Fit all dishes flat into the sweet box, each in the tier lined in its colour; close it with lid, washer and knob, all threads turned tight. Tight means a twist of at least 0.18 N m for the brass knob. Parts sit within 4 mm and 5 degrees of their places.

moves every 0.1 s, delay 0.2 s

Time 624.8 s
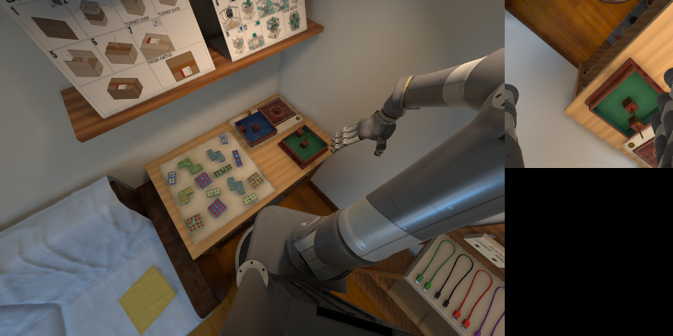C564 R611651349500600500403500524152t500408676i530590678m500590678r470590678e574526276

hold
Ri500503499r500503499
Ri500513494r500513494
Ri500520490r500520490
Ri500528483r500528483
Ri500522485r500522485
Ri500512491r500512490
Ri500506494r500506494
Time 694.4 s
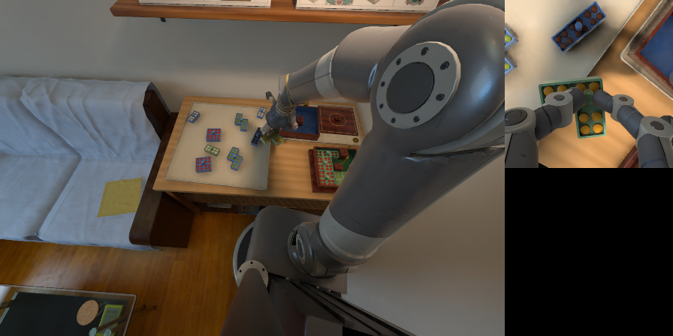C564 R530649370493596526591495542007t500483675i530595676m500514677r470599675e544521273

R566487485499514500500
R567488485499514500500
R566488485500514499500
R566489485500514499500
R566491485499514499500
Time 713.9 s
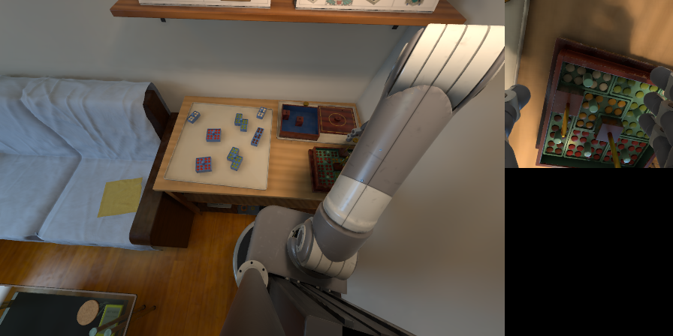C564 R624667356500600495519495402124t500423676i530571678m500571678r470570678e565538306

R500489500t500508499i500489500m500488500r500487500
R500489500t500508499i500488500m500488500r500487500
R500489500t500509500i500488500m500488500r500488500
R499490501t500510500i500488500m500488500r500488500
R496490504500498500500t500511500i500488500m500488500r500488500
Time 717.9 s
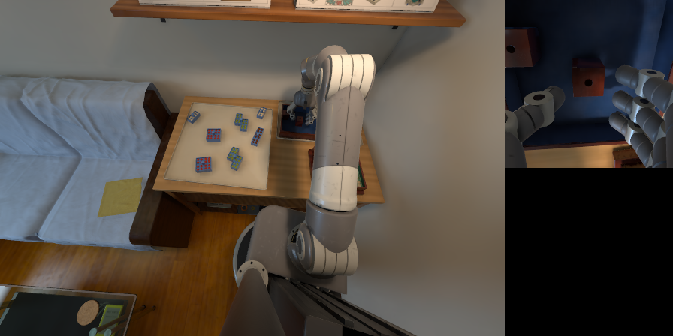C564 R566680417508600498598492483054t500460676i530537678m500537678r470537678e549563333

R500512499t500504499i500498500m500498500r500499500
R500507500t500511497i500494499m500495499r500495499
Rt500503499i500499500m500499500r500499500
Rt500509498i500495499m500495499r500495499
R500500500t500500502i500498501m500498501r500498501
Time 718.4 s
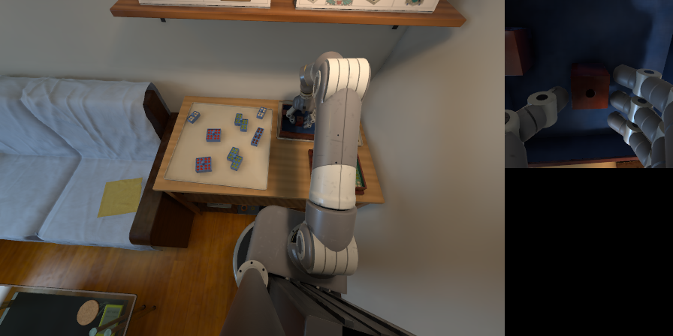C564 R566685417508600498598492483043t500468674i530533678m500533678r470534677e549565334

Rt500502501i500496500m500496500r500496500
Rt500497502i500496501m500496501r500497501
Rt500498500i500495500m500495500r500496500
Rt500498500i500495500m500495500r500496500
Ri500494500m500501500r500495500
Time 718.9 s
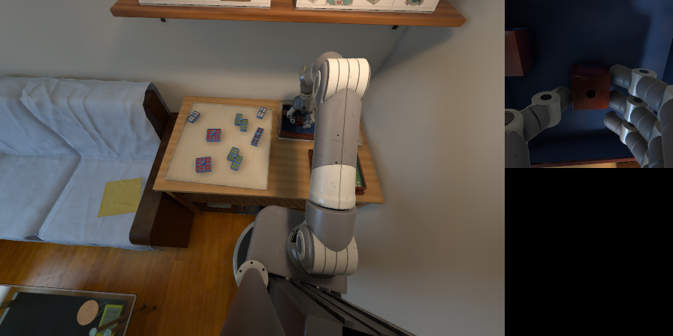C564 R566685417508600498598492483038t500468676i530528678m500529678r470529678e549565334

Ri500501500m500502500r500495500
R499500500i500501500r500495500
Rr500495500
Rr500495500
Rr500495500
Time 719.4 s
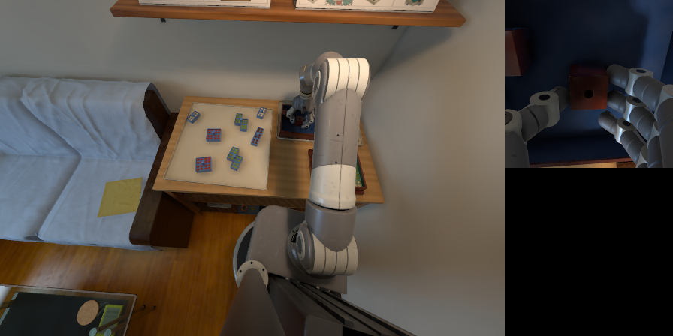C564 R566685417508600498598492483040t500467676i530527678m500530678r470522678e549565334

R501500500r500495500
Rr500495500
Rr500495500
Rr500495500
Rr500495500
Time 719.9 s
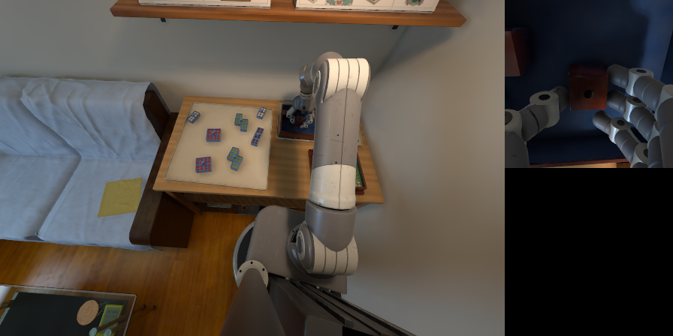C564 R566685417508600498598492483040t500467676i530527678m500530678r470515678e549565334

Rr500495500
Rr500495500
Rt500504499i500497499m500497499r500499499
Rt500513497i500492498m500492498r500495498
Rt500505500i500495500m500495500r500498500
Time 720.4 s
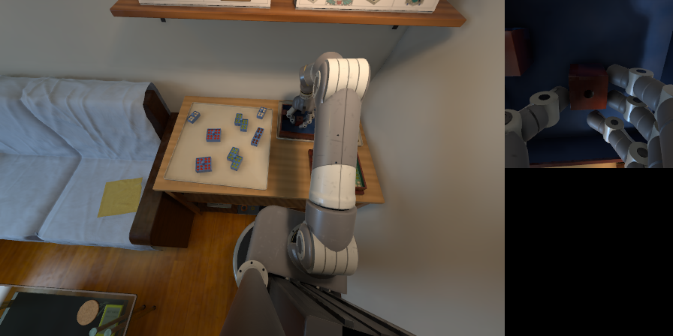C564 R566685417508600498598492483040t500467676i530527678m500530678r470509678e549565334

Rt500501500i500499500m500500501r500501501
Rt500508498i500494498m500496499r500498499
Rt500518494i500490497m500491497r500493497
Rt500522492i500488496m500488496r500491495
Ri500488496
Rt500521493i500486496m500486496r500495498
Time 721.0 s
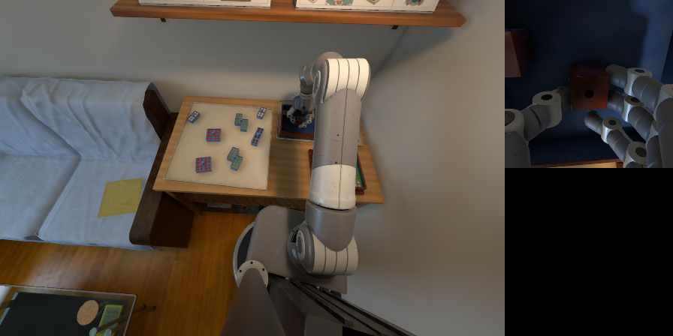C564 R566685417508600498598492483034t500470675i530525678m500527678r470505676e549565334

hold
hold
R500492499m500485496
R500484499
R501474498501502500500
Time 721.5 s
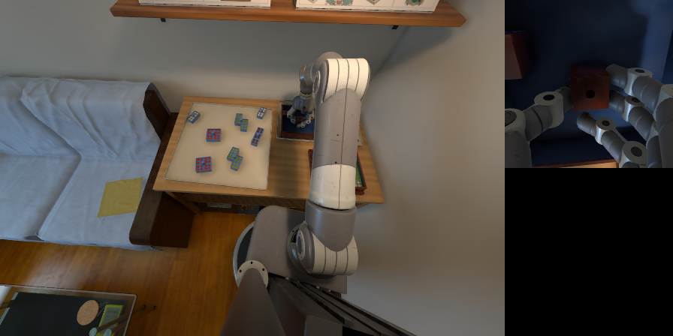C564 R566685417508600498598491483032t500472675i530525678m500528678r470497673e549565334

R503467493501505500500
R509463480500512500500
R515462466500519500500
R521461453500527500500
R526461443499533500500
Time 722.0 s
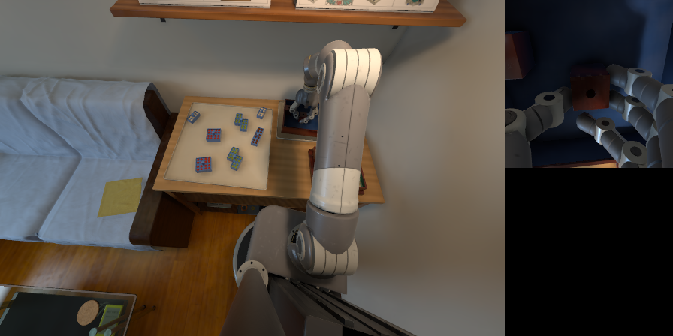C564 R569670411508600498595491470032t500473675i530526678m500528678r470497673e548552324

R528461439499536500500
R528461437499537500500
R528465437499537500500
R528472437499537500500
R528481438499537500500
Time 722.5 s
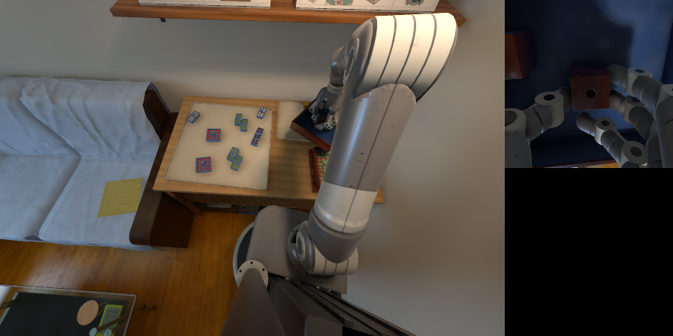C564 R583649379505600494558492419032t500473675i530526679m500528678r470497673e548532300

R528489440499535500500
R524496447498531500500
R519501457498525500500
R512503473499516500500
R507503486499508500500
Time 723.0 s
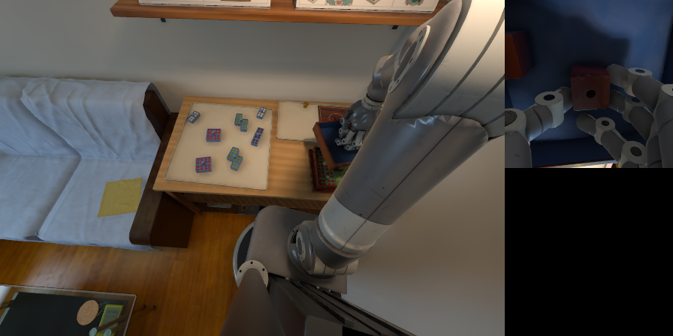C564 R597643348499600492499492400032t500473675i530526679m500528678r470497673e550524282

R503501496499503499500t500519493i500484495m500484495
hold
hold
hold
R500499500
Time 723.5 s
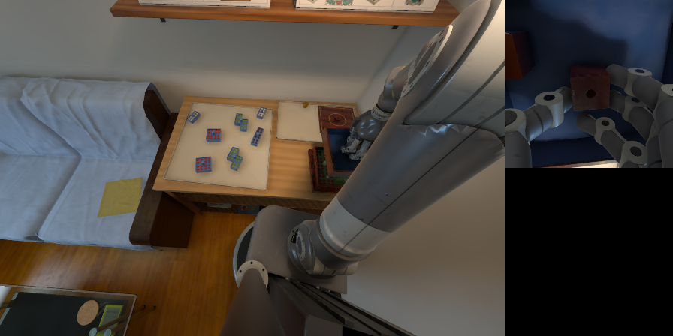C564 R600644343499600491487491401032t500473675i530525679m500528678r470497673e551523281

hold
R499499499500500499500
R499500499500501498500
R499500499
R500502499
R500504499
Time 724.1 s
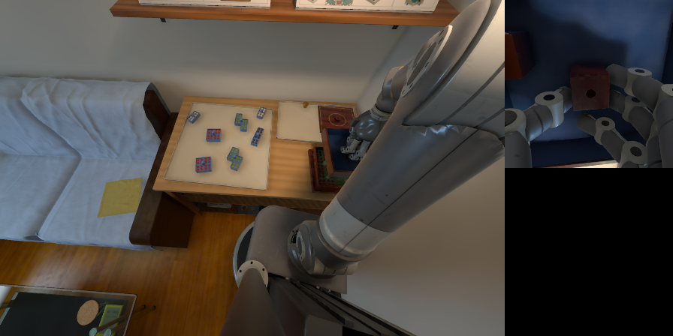C564 R600644343500600491487491401032t500473675i530525679m500528678r470497673e550523281

R500505499
R500504500
R500504500
R500504500
R500504500
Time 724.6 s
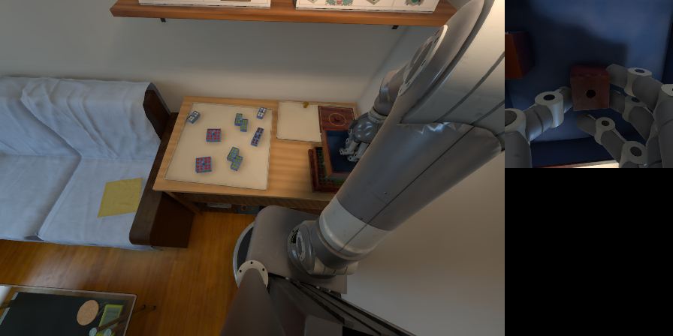C564 R600647342500600491487491401032t500473675i530525679m500528678r470497673e550524282

R500504500
R500504500
R500504500
R500504500
R500504500
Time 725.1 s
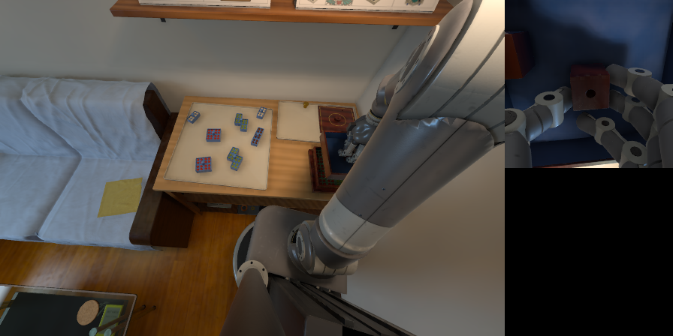C564 R600650342500600491487491401032t500473675i530525679m500528678r470497673e550524284

R500504500
R500504499
R499504499
R499504500
R500504500
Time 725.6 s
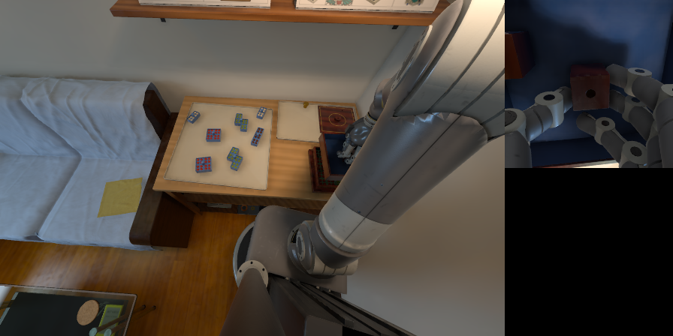C564 R600653342500600491487491401032t500473675i530525679m500528678r470497673e551525286

R500503500
hold
R500499500
hold
hold
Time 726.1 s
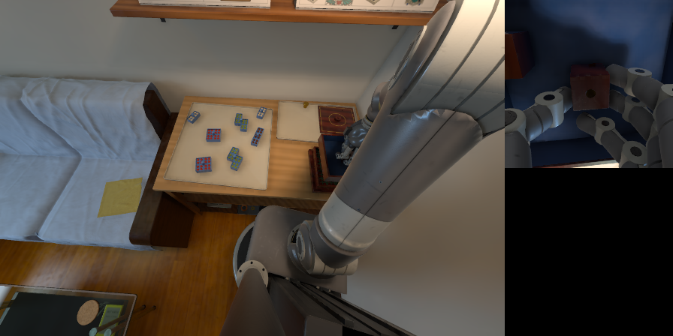C564 R600655342500600491486491401032t500473675i530525679m500528678r470497673e551525287

R500501500
R500504500e504501501
R500509500
R501514499
R500517500
R500517500
R500517500
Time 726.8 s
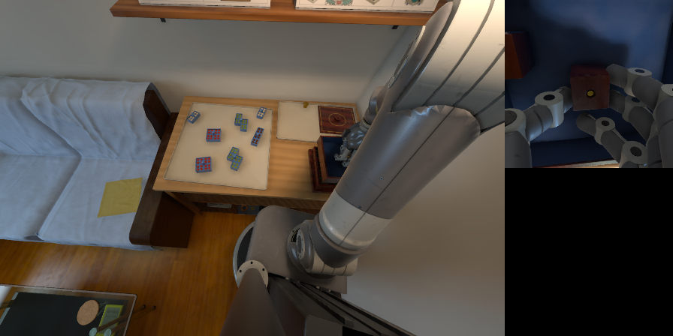C564 R600660342500600491487491401032t500473675i530525679m500528678r470497673e552527291

R500515500
R500511500
R500506500
hold
hold
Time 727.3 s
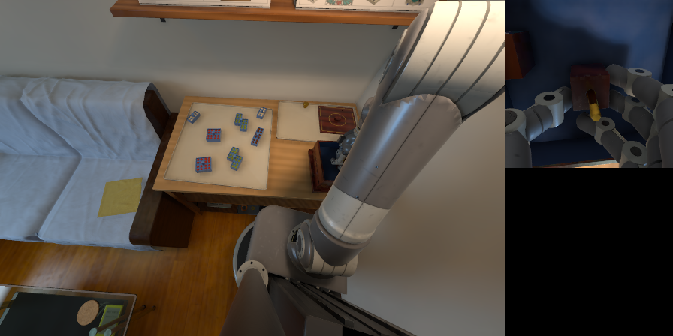C564 R600668342500600491487491401032t500473675i530525679m500528678r470497673e553530296

hold
R500500499t500510497i500492498m500492498
Rt500499500i500499500m500499500
Rt500499500i500502500m500502500r500502500
Rt500498500i500503500m500503500r500503500
Rt500497500i500504500m500504500r500505501
Rt500492500i500507500m500507500r500515503
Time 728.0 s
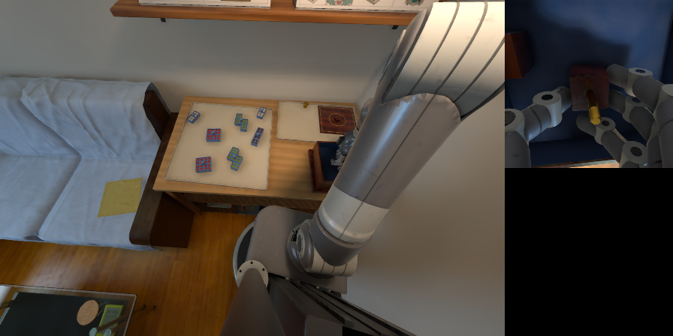C564 R600669342501600491487491401037t500470676i530527679m500530678r470498673e554530296

Rt500486500i500509500m500509500r500525504
Rt500491500i500507499m500505499r500530503
Rt500497500m500501499r500523502
Rt500502500r500516501
R500499500t500502500m500499500r500508501
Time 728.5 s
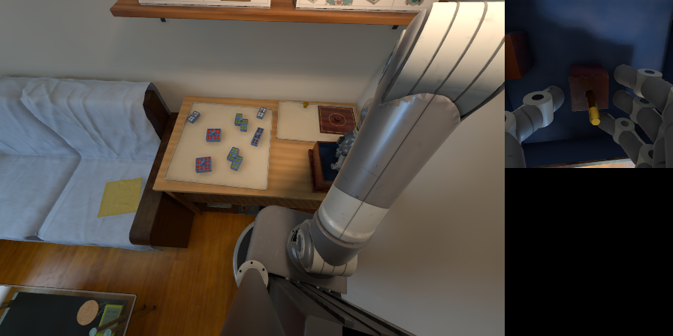C564 R600669342501600491486491401055t500459676i530536678m500538678r470528677e554530296

R500496500
R500488500
R500477500r500501500
R499470501
R499468500
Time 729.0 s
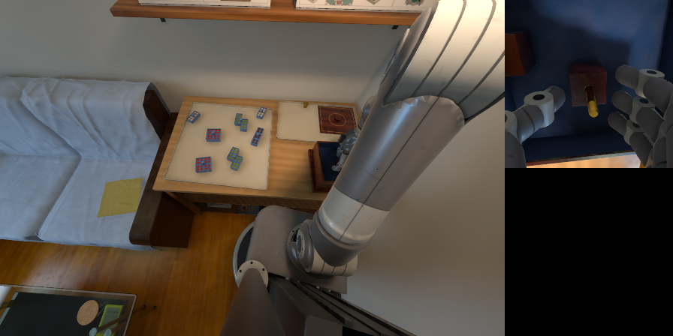C564 R600664342501600491486491401053t500461676i530537678m500537678r470536678e552528292

R500475500
R501485500
R500493500
R500498500
R500500500
